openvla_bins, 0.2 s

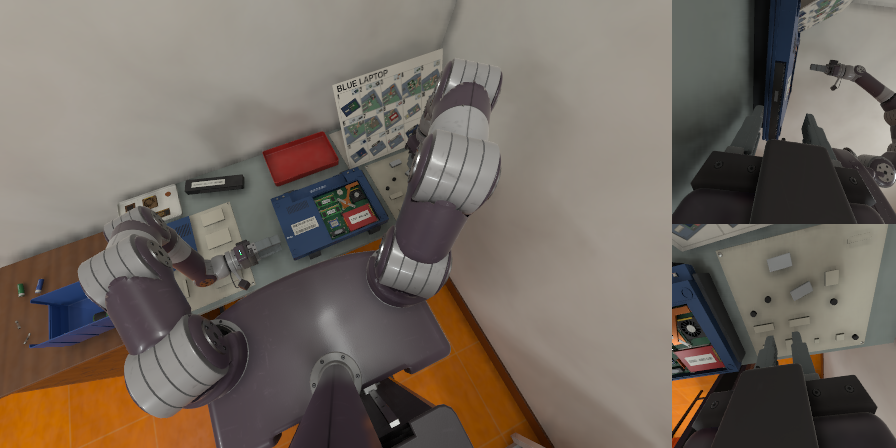R 261 -200 880, 0 40 91, 92 -37 16, 24. L -189 62 851, 88 -37 30, 14 -41 -90, 57. Base. Camera 862, 0 -40 -92

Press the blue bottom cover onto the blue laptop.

127 128 127 128 128 128 64 115 131 118 132 102 125 164 128 128 128
